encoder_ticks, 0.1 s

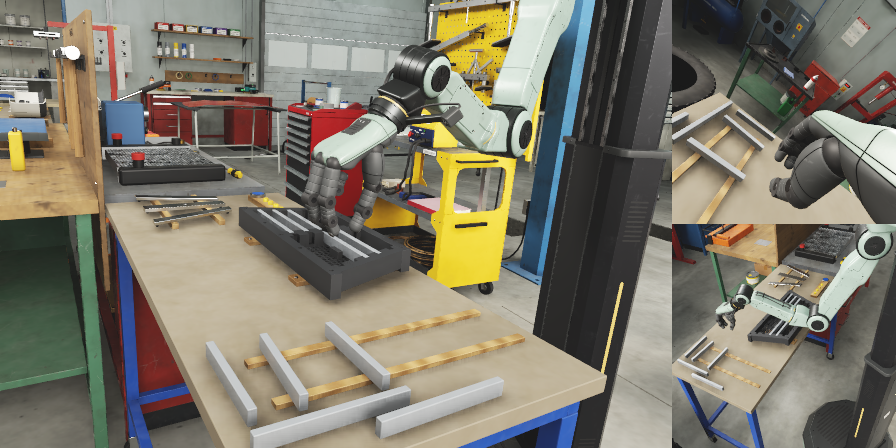R joints -43 20 95 -13 -77 18, 564 404 183, 5 0 -100, 92 40 5, 25, tips 20 34 148, 31 78 150, 8 78 150, -13 48 80. Torso joints 815. Base. Camera 667 1161 398, -12 -95 -28, -99 11 5
1563,2270,3129,1895,1174,2247,25,20,34,148,31,78,150,8,78,150,-13,48,80,815,0,0,2048

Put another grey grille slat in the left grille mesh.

1511,2313,3071,1864,1181,2301,25,20,34,148,31,78,149,8,78,150,-13,49,79,815,0,0,2048
